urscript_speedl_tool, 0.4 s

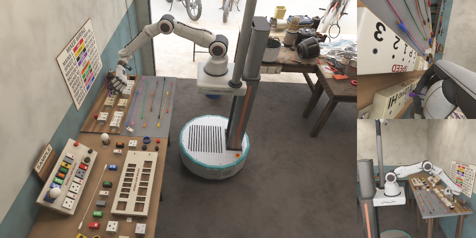R -484 1074 1349, -70 56 -45, 58 5 -82, 0, tips 21 53 154, 26 80 159, 9 64 89, -14 61 80, -31 59 73. Base. Camera 1132, 0 71 71, 100 0 0

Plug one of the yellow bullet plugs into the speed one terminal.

speedl(in_tool([0.009, 0.046, -0.189, 0.03, 0.02, 0.17]), a=5)
rq_move(238)
set_thumb([0.005, -0.017, 0.000])
set_index([-0.004, 0.016, -0.005])
set_middle([0.000, -0.003, 0.020])
set_ring([0.000, -0.006, 0.016])
set_little([0.000, -0.005, 0.009])
set_base([0.000, 0.000, 0.000])
